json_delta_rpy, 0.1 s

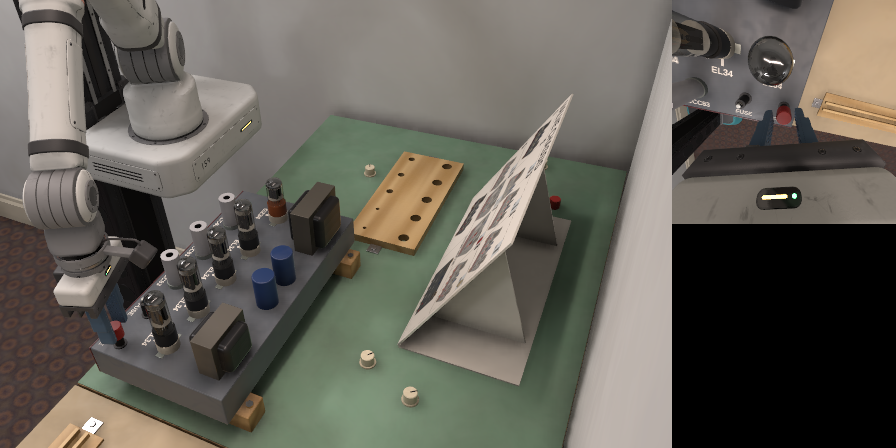R 317 -482 130, 1 0 -100, 32 -95 0, 31. Base. Camera 902 -896 795, -36 69 -62, 90 42 -6

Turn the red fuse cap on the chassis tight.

{"arm": {"position": {"x": 0.3, "y": -0.2, "z": -0.4}, "rotation": {"roll": 0.0, "pitch": 0.0, "yaw": 11.9}}}
